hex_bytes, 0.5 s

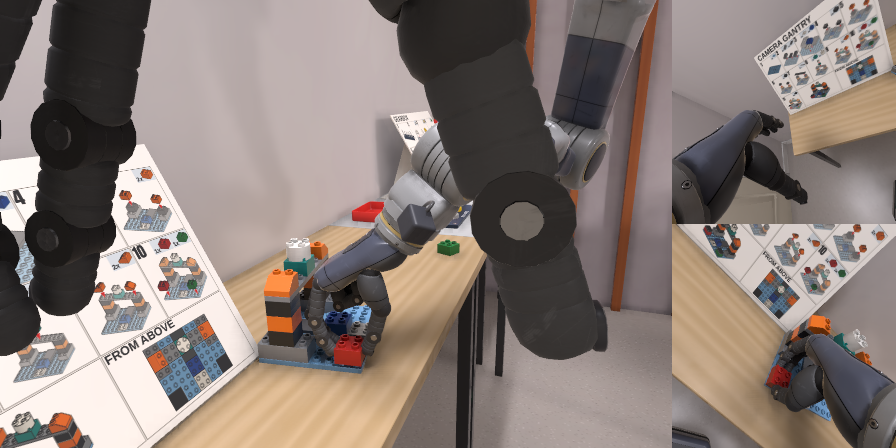R 2 265 456, -1 100 0, -96 -1 28, 25, tips 15 26 124, 24 67 125, 6 67 124, -10 43 56, -22 42 51. L -18 37 89, 0 100 0, 98 0 -21, 96, tips 15 12 123, 21 -106 124, 4 -106 125, -13 -107 122, -28 -104 102. Base. Camera 296, -1 26 97, 100 5 0

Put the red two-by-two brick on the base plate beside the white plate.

7FA83580B800800800E3F800800800800800800800800800800800800800800800800800800800800800000800800800800800800800800800800800800800800800800800800
